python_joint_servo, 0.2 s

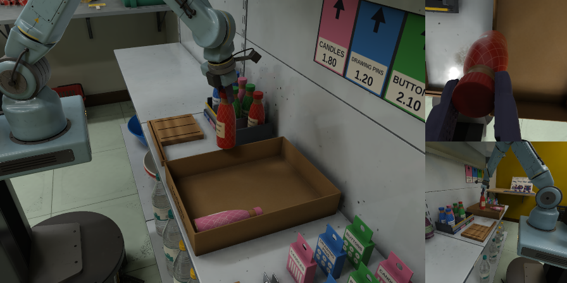R joints 17 33 -15 101 18 46 102, 561 -229 248, 25 6 -97, 25 -97 1, 31. Torso joints 434. Camera 232 -979 641, 29 79 -54, 94 -35 -1
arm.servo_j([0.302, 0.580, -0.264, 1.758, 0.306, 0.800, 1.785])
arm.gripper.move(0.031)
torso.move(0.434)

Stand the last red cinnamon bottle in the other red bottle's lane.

arm.servo_j([0.204, 0.568, -0.247, 1.779, 0.301, 0.783, 1.812])
arm.gripper.move(0.022)
